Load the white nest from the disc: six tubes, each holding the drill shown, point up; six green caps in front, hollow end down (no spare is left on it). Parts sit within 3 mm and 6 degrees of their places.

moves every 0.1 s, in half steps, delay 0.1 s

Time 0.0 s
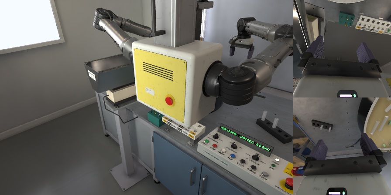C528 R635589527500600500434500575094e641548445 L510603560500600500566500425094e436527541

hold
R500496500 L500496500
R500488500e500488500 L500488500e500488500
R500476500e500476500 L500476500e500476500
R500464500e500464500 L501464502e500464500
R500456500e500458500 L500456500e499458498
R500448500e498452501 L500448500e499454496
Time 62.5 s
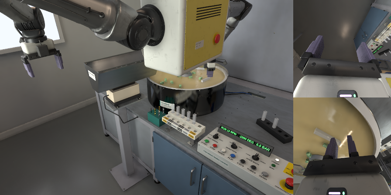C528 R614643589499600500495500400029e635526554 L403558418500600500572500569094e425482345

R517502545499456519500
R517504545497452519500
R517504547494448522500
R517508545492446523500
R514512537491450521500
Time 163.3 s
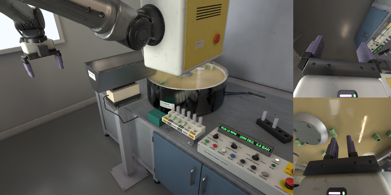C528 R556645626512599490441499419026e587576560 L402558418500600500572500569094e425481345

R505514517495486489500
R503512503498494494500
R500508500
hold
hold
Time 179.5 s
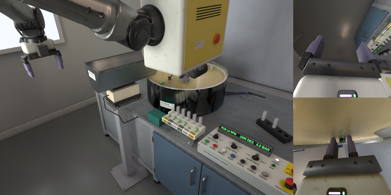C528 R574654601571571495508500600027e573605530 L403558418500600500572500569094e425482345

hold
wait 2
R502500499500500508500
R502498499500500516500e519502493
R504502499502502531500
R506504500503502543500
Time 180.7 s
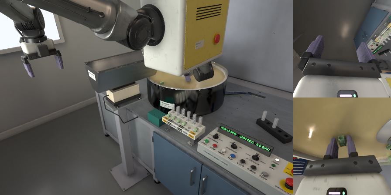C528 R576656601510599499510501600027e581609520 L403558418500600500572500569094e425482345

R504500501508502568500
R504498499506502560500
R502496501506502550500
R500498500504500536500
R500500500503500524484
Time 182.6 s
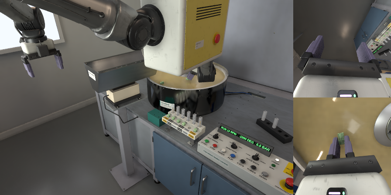C528 R576649598458591504510500600016e584611513 L403558418500600500572500569094e425482345

R471476373498476461500
R472488369498474457500
R472494369500476456500
R472500367502476454500
R473504366504476453500
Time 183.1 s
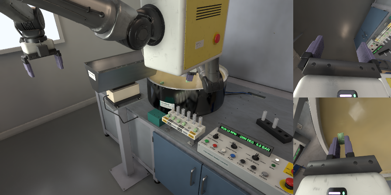C528 R570644567492600500489499599016e588615485 L403558418500600500572500569094e425481345

R472508367506476455500e530486392
R472510369510476454500
R473512371512476453500
R474516374513476455500
R474522374515476456500e523468419
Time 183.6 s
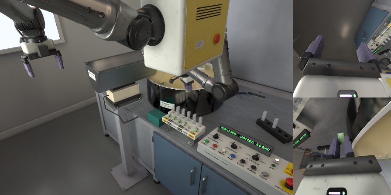C528 R563646533533594511467500595016e595609459 L403558418500600500572500569094e425481345

R474528376519476455500e502464410
R475532380521476455500e488464410
R474542383523476456500e485470430
R478552390525474456500e490482457
R486570404528476457500e483496484
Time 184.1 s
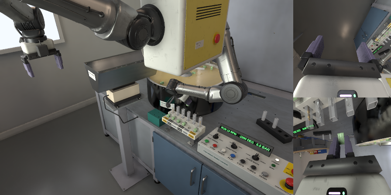C528 R557655501561570537448500585016e594601440 L402558418500600500572500569094e425482345

R491584422527478463500e476512511
R499590452520482474500e471522529
R509582481512488482500
R512562499506496492500
R507538502e480506503
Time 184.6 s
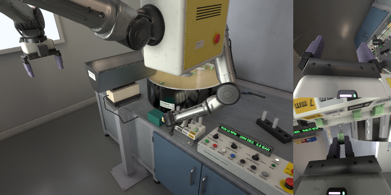C528 R556676487568544559434500576016e587606445 L403558418500600500572500569094e425481345

R504518501
hold
R501502502
hold
hold
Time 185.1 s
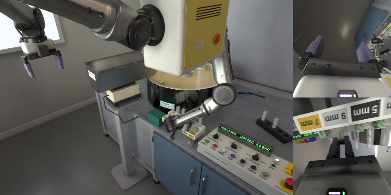C528 R557679488568544558435500576016e585606445 L403558418500600500572500569094e425482345

hold
R499502498
R499506498e499506513
R498512501
R501514502
R502516499
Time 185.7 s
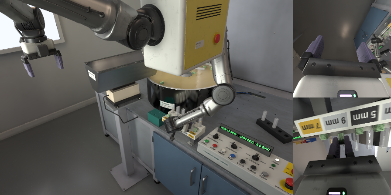C528 R557681488568544559435500576016e585607447 L402558418500600500572500569094e425481345

R501516498
hold
R500506500
hold
hold
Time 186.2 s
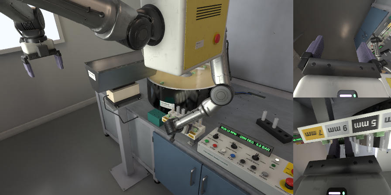C528 R557684488568544558435500576016e584607448 L403558418500600500572500569094e425481345

R500498500500500500510
hold
hold
hold
hold
R489480491
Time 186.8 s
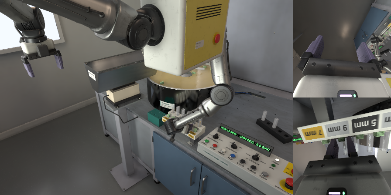C528 R557683488568544558435500576026e584607447 L403558418500600500572500569094e425481345

R479456483498500501500e515492486
R474424482493500506500e535484476
R477402492487500514540e549474468
R481396505475502530540e561466465
R484406517463502546540
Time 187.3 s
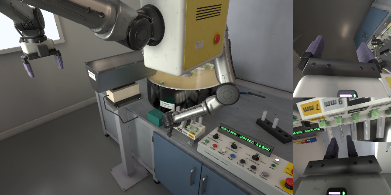C528 R552667485565553555435501576026e593602441 L403557418500600500572500569094e425481345

R488422530453500556540
R490438540449498562540e559478502
R491452544447500564540e553490519
R491460544449500564540e545498529
R494466537452500559532e536502532
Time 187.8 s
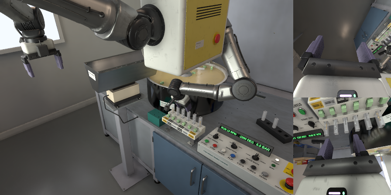C528 R549650493525595521435501576067e607598442 L403558418500600500572500569094e426482345

R493468533453500556500e529504536
R493472527459500549500
R494476522466498541500
R495484512475500530500
R496490507484500519500
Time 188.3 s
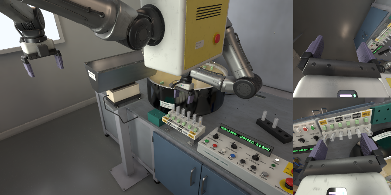C528 R547642501483597484434500576094e612599449 L403558418500600500572500569094e425482345

R498494501492500510500
hold
R500500500
hold
hold
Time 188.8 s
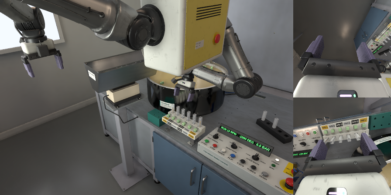C528 R547641501476595480435500576094e612599450 L403558418500600500572500569094e425482345

hold
hold
hold
hold
hold
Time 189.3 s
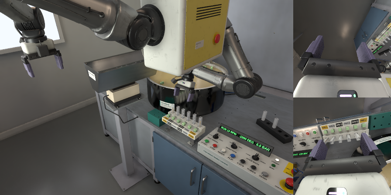C528 R547641501476595480435500576094e612599450 L403558418500600500572500569094e425481345

hold
hold
hold
hold
hold
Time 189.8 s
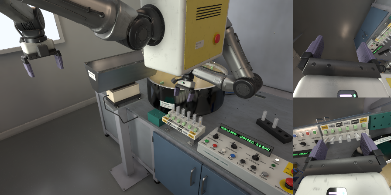C528 R547641501476595480435500576094e612599450 L403558418500600500572500569094e425481345

done
